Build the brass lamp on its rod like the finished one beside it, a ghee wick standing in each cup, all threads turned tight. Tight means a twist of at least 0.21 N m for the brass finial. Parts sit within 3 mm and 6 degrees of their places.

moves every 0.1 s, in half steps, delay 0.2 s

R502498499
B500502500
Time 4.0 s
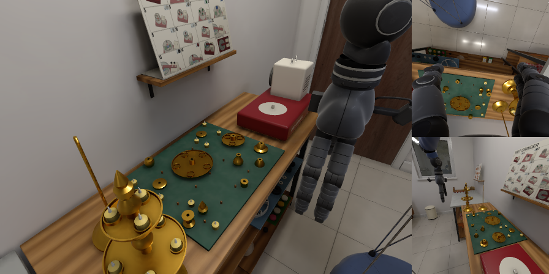C535 R556575330500600500447500415152t500408677i515590678m485590678e591466429

B501507500
B501515500
B502523500
B503530499
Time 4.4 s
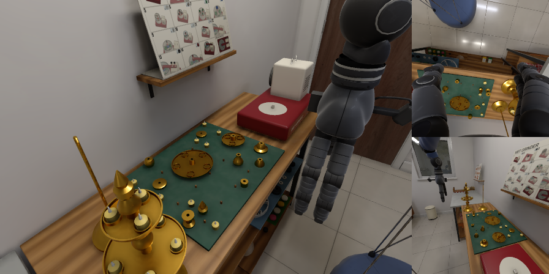C535 R554575328500600500447500415152t500408677i515590678m485590678e589466427

B503536499
B504542500
B504548500
B505553500
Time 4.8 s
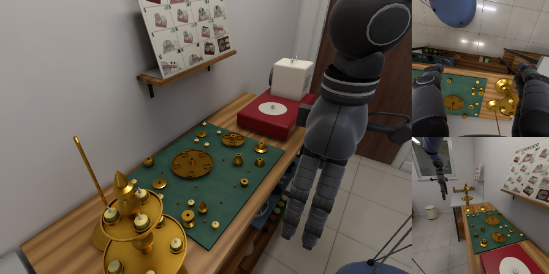C535 R546575318500600500446500416152t500408677i515590678m485590678e583466418

B505558499
B505562499
B506565500
B506567500
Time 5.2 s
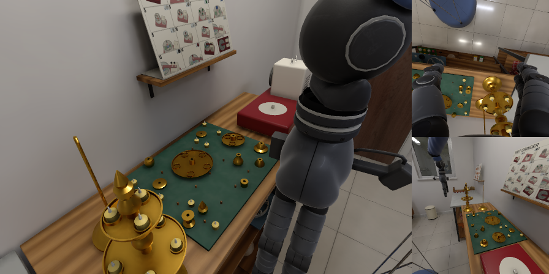C535 R531575299500600500446500416152t500408677i515590678m485590678e569466400

B506568499
B506569499
B506568500
B506566500
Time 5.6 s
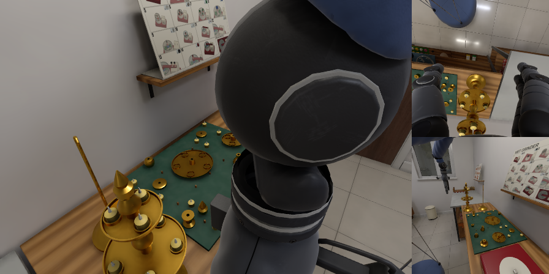C535 R511575272500600500446500416152t500408677i515590678m485590678e546466371

B506564499
B506562499
B505559500
B505554500
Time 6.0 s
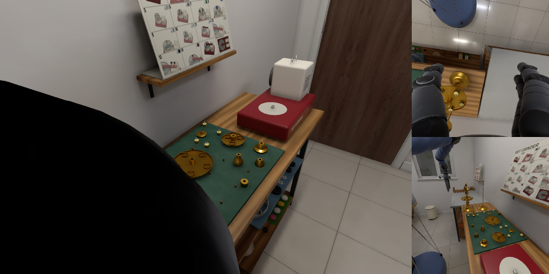C535 R495575252500600500446500416152t500408677i515590678m485590678e533466354

B504549499
B504543499
B503537500
B503530500
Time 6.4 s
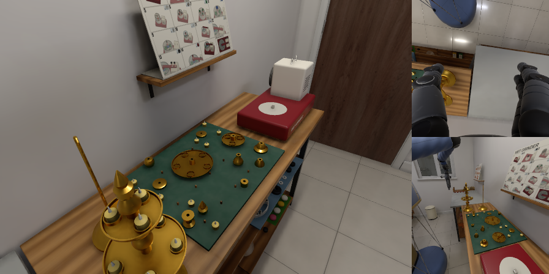C535 R479576232500600501446500416152t500408677i515590678m485590678e516466331

B502523500
B501516500
B501509500
hold
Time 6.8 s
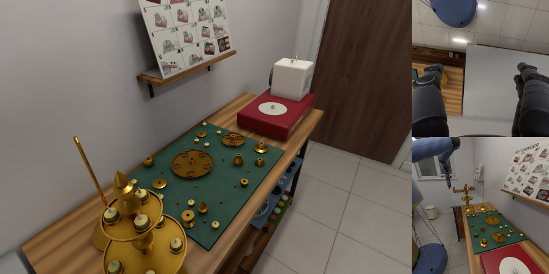C535 R473576224500600500446500416152t500408677i515590678m485590678e510465324

hold
hold
hold
hold
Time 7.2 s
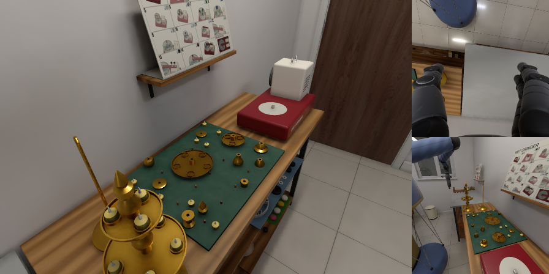C535 R472575223500600500446500416152t500408677i515590678m485590678e508466322

E491498
E467494
E435488
E406483
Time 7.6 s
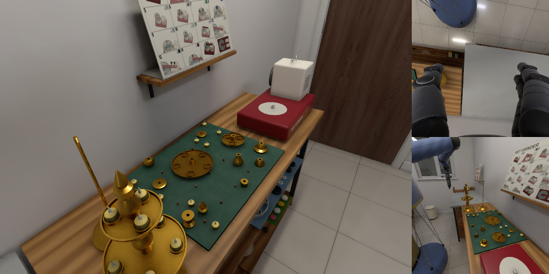C535 R472575223500600500446500416152t500408677i515590678m485590678e508466322

E392481
E397482
E422486
hold
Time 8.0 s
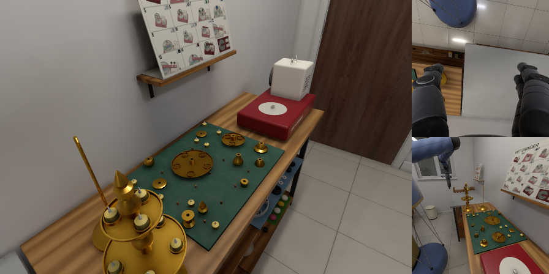C535 R472575223500600500446500416152t500408677i515590678m485590678e508466322

hold
hold
hold
hold
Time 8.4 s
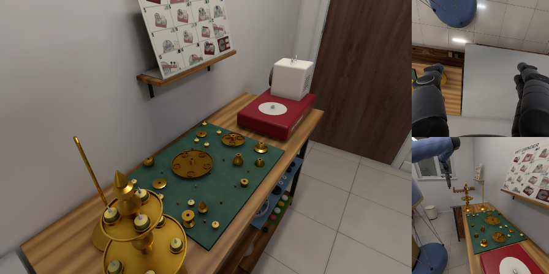C535 R472575223500600500446500416152t500408677i515590678m485590678e508466322

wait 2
R507502514t500507500i500493500m500493500e509484511
R514506533t500512500i500488500m500488500e524458521
R524508560500498500500t500511500i500489500m500489500e539440539
R534512581t500509499i500490499m500490499e540458566
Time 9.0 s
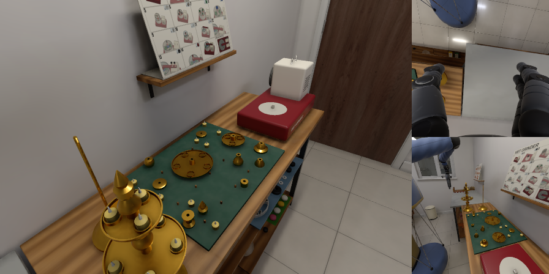C535 R473576226500600501446500416151t500412677i515586679m485586679e509464323

R540516595499498502500t500507499i500489499m500489499e534490588
R539520599500498500500t500506500i500489500m500489500e531506596
R540520602500498500500t500506500i500488500m500488500e534510596
R539520599500498500500t500507500i500487500m500487500e538510594
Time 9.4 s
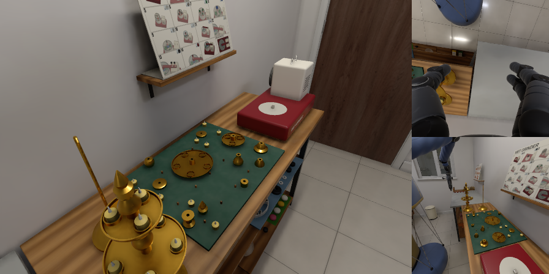C535 R480580244499600500447500415123t500425676i515571678m485571678e517455335

R540520597501498498500t500508500i500488500m500488500e542510591
R540520597501496498500t500508500i500488500m500488500e546512589
R539520596t500509500i500488500m500488500e550512587
R539520596502498501500t500509500i500488500m500488500e554512585
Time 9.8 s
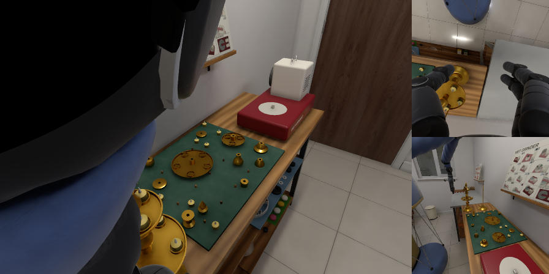C535 R489585266499600500449499414101t500433677i515556678m485556678e526457356

R539520596t500510500i500488500m500488500e556514581
R537520595501498498500t500510500i500488500m500488500e560516582
R537520598501498498500t500510500i500488500m500488500e566516581
R537520598502498501500t500511500i500495500m500495500e571516580
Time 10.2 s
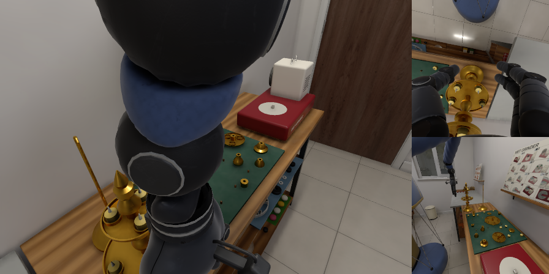C535 R498590288498600500450499413075t500444677i515542678m485542678e538459376

R539518596502498501500t500512500i500495500m500495500e575518578
R539520596503498499500t500512500i500496500m500496500e576522573
R539520596503496499500t500512500e581538579
R540520597t500507499i500493499m500493499
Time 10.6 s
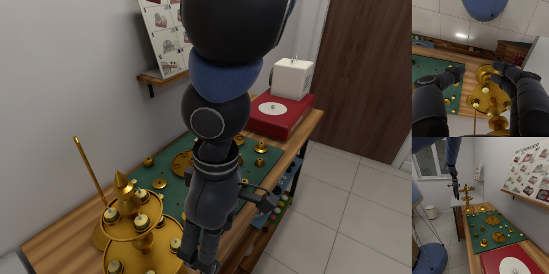C535 R506595310498600499452498412053t500458677i515534678m485534678e554463393

R539520599t500503500i500499500m500499500
R537520598502498501500t500506498i500496499m500496499
R539518596t500501500i500502500m500502500e599528557
R540518597502498501500e600524549
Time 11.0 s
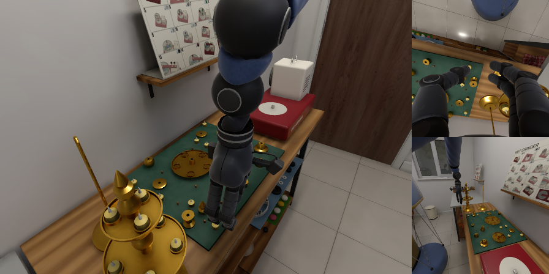C535 R515600333498600500454499411040t500467676i515529678m485529678e573471410

R539518596502496501500e601526544
R539520596e600528539
R539520599
R539520599503498499500
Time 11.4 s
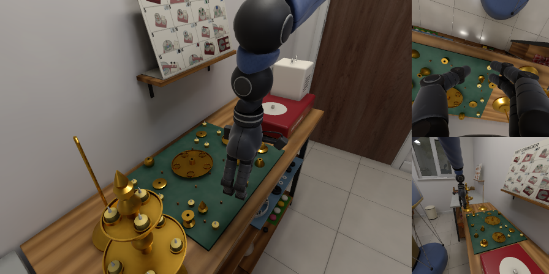C535 R524604355497600499456498410039t500468676i515530678m485530678e596476421

R539518596e596530526
R539518596502498501500e593530520
R539518596502498501500e591530516
R537520598502498501500e584532511
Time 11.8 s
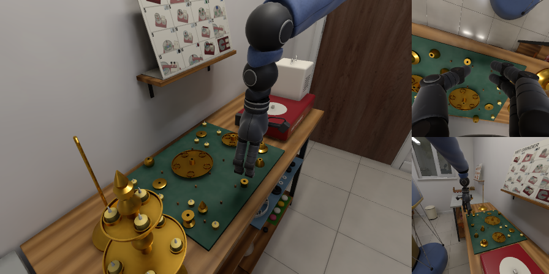C535 R533610380497600499458498409040t500468676i515530678m485530678e623484429

R537520598502496501500e578532507
R539518596e574528504
R539516596
R540518597503498499500
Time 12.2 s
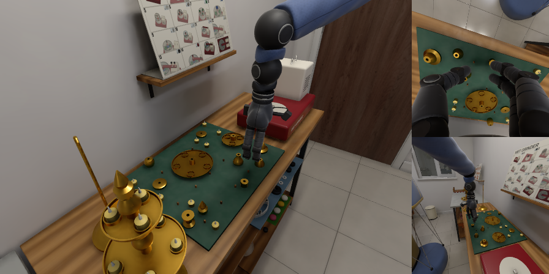C535 R541615399497600499460497409040t500468676i515530678m485530678e637489431

R540520597
R537518598502498501500
R536520597503498502500e552542499
R535522587504498501500
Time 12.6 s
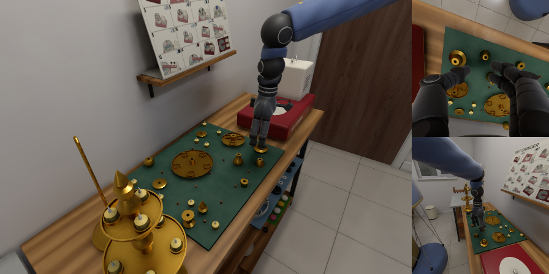C535 R550620424496600498461497408040t500468676i515530678m485530678e655498431

R523528555503498499500
R508528520
R502522501
R499510497
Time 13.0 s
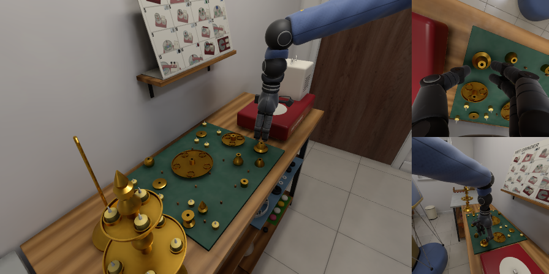C535 R556626437496600499462498407040t500468676i515530678m485530678e660502431

R501504498
hold
hold
hold
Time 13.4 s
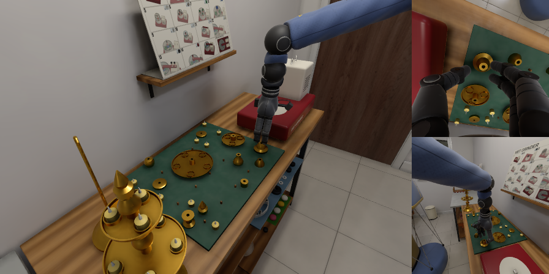C535 R556629438496600500462498407040t500468676i515530678m485530678e659504431

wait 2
R499496494
R499494494
R499494494
R501494496
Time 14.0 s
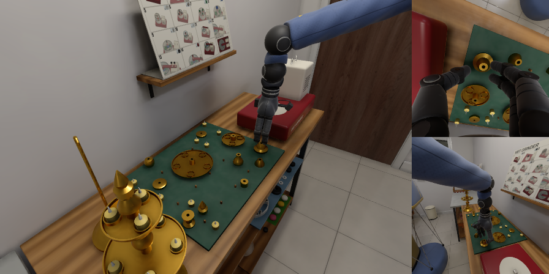C535 R555629437496600500462498407040t500468676i515530678m485530678e659504431

hold
hold
R498510492
R497522486e498524503
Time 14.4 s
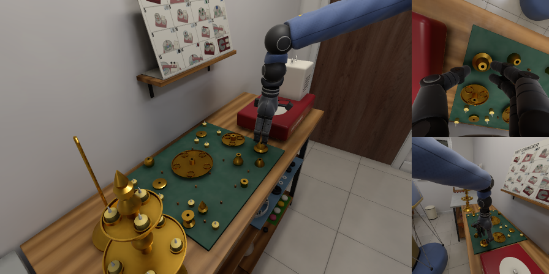C535 R555628437496600500462498407040t500468676i515530678m485530678e659504431

R498528489e495530504
R500526493
R501520496
R499514497
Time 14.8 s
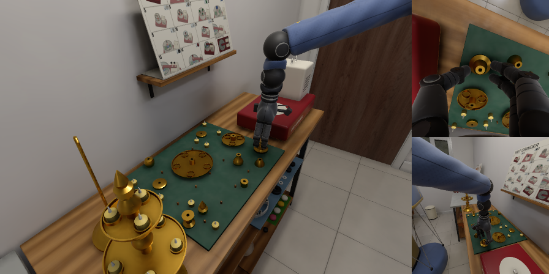C535 R555634435497600500462498407040t500468676i515530678m485530678e658507431

R499506497
hold
hold
R501496498t500503500i500497500m500497500
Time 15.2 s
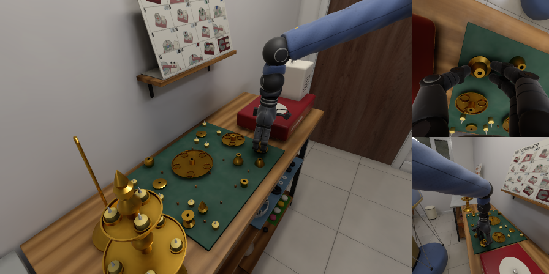C535 R555637435496600500462498407040t500468676i515530678m485530678e657509432

Rt500504500i500496500m500496500
Rt500504500
Rt500504500i500496500m500496500
Rt500504500i500496500m500496500
Rt500499500
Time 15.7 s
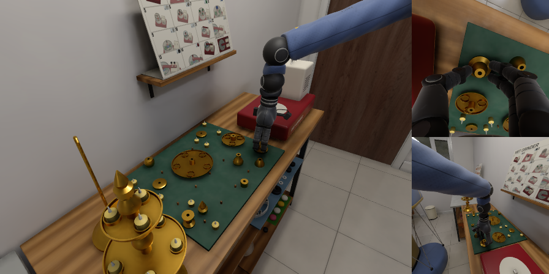C535 R555637435496600500462498407032t500472676i515526678m485526678e657509432

Ri500496500m500496500
Ri500496500m500496500
hold
Ri500496500m500496500
Ri500496500m500501500
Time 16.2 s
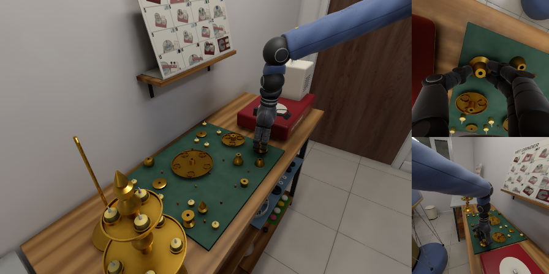C535 R555637435496600500462498407028t500471676i515521678m485521678e657509432

Ri500501500m500501500
Rt500508498i500496498m500495498
Rt500517495i500489496m500487496
Rt500514496i500491497m500489497
Rt500514495i500490496m500489496
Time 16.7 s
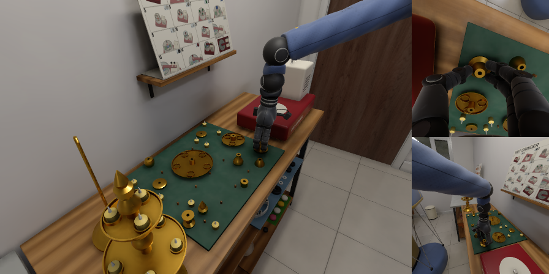C535 R555637435496600500462498407022t500474676i515518677m485519677e657509432

R501498496t500517493i500488495m500487495
R499500497t500518493i500487495m500486495
R501500498t500520492i500486495m500484494
Rt500522491i500483494m500482493
R501502498t500525489i500481493m500480492
Rt500527488i500480492m500479491
hold
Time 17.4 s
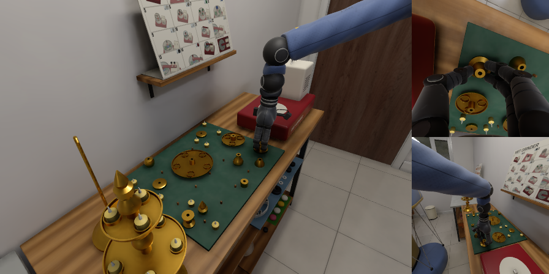C535 R555637435496600500462498407020t500475675i515517677m485518677e657509432

R501498496
R501494496
R501492496
R501486496
R501478498
R499470497
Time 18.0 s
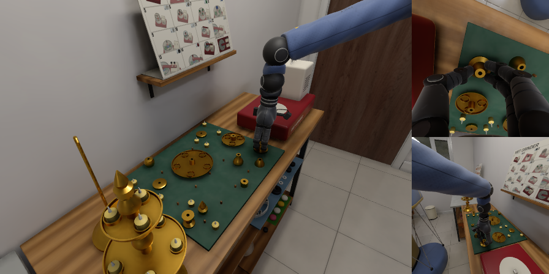C535 R555637435496600500462498407020t500475675i515517677m485518677e657509432

R497458493
R496450485
R486460464e490488500
R475476444e476486503
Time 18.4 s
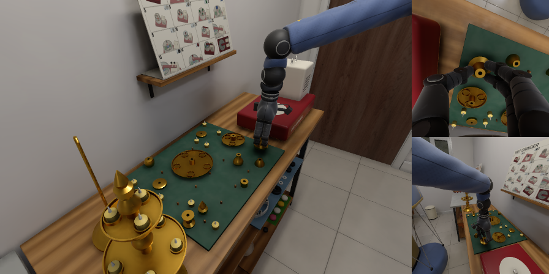C535 R555630435496600500462498407020t500475675i515517677m485518677e659508431

R468490433e461490505
R466494429e458494505
R467496427e456494504
R468496425e456496504
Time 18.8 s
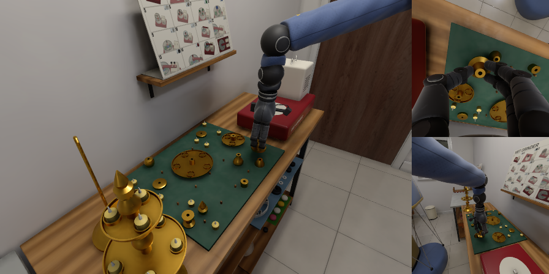C535 R549626423496600500462499407020t500475675i515517677m485518677e654505432

R467496427e456498504
R467496427e450496502
R467494427e448496501
R466494429e447496500
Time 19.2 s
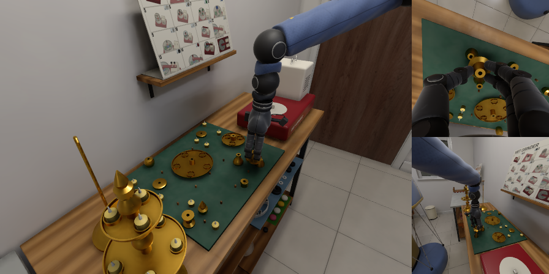C535 R541627405496600500462499407020t500475675i515517677m485518677e640503433

R467496427e447498500
R471498432e448498498
R480500450e461500497
R487504472e483506500
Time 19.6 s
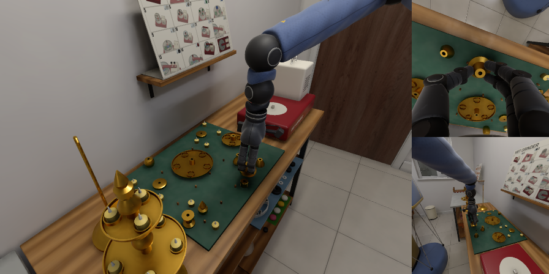C535 R534627392496600500462499407020t500475675i515517677m485518677e630502433

R495504487e493508500
R498500492e497506501
R499498494e500504500
hold
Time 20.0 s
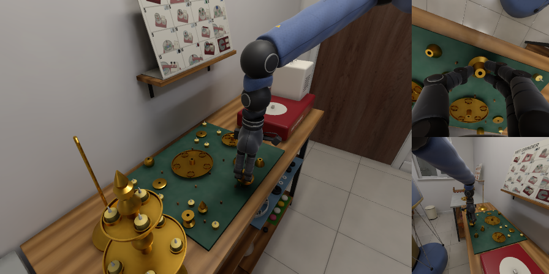C535 R532628386496600500462499407020t500475675i515517677m485518677e623502432

hold
hold
hold
hold
R501494496
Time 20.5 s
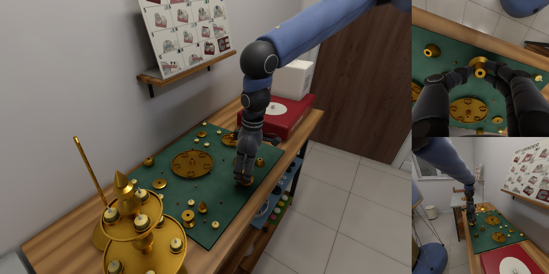C535 R531629386496600500462498407020t500475675i515517677m485518677e623502432

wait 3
R502498497498500499500
R502502497
R501504498497500498500
R500504500
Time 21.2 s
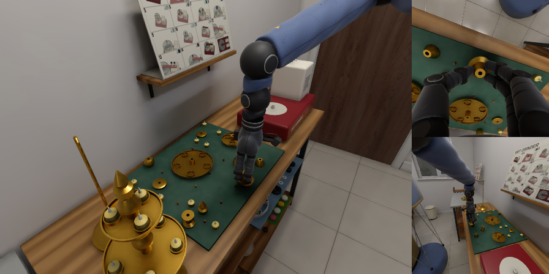C535 R532629386497600499462498407020t500475675i515517677m485518677e623502432

R500504500497500501500
R501504496
R502504497
R499504497
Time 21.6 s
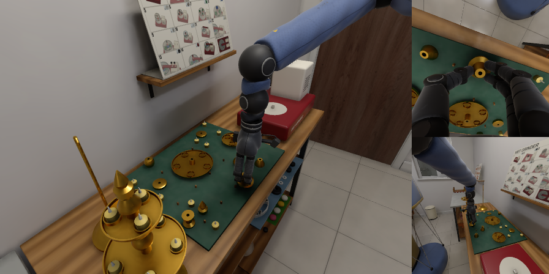C535 R532632386497600497462496407020t500475675i515517677m485518677e623504432

R499494497
hold
hold
hold
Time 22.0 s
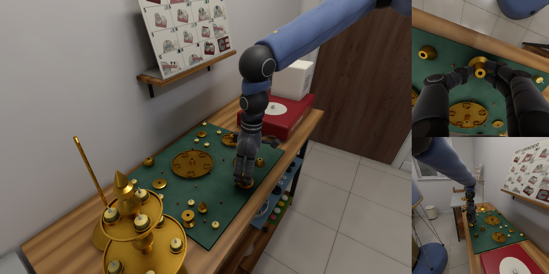C535 R532631386497600497462496407020t500475675i515517677m485518677e623504432

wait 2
R502498497t500516494i500488495m500487495
Rt500503499i500498499m500498499
Rt500499500i500501500m500501500
Rt500498500i500502500m500502500
Rt500497500i500503500m500503500
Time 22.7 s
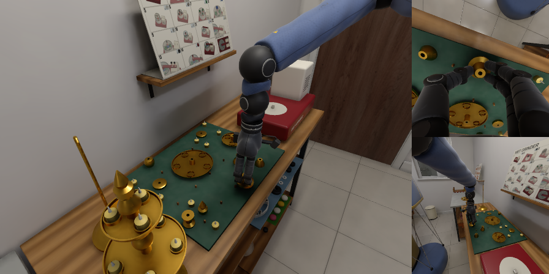C535 R532632386497600497462496407022t500474676i515518677m485520677e623504432

Rt500494500i500509500m500509500
Rt500483500i500521500m500520500
R499496497t500482501i500522501m500521501
Rt500489501
Rm500507500
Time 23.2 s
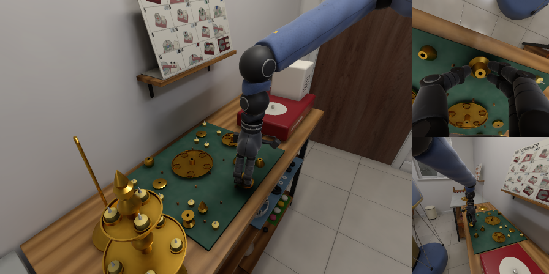C535 R532632386497600497462496407048t500462676i515532677m485533678e623504432

hold
hold
hold
hold
hold
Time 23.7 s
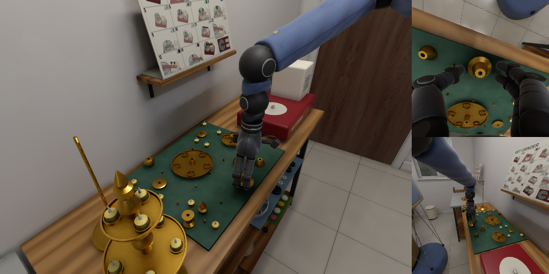C535 R532632386497600497462496407066t500455677i515543678m485544678e623504432

hold
R500498500
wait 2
R501498498505500511500
R504498498509502523500
R507496497511502537500
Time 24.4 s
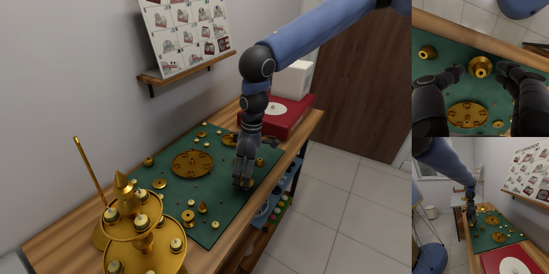C535 R531632386494600498462496407066t500455677i515543678m485544678e625505433

R506498499514502548500
R504498498516504552500e641554494
R504498498514504551500
R502498497510502538500
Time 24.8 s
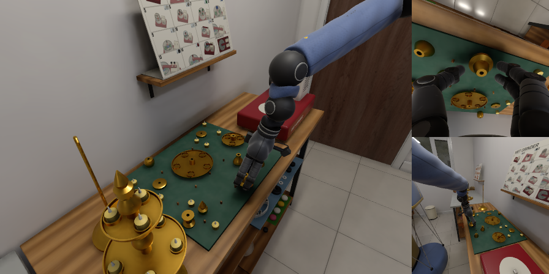C535 R532632387468595506462494408066t500455677i515543678m485544678e642510433

R503496499508502524500
R501498498504500515500
R501498498502500508500
hold
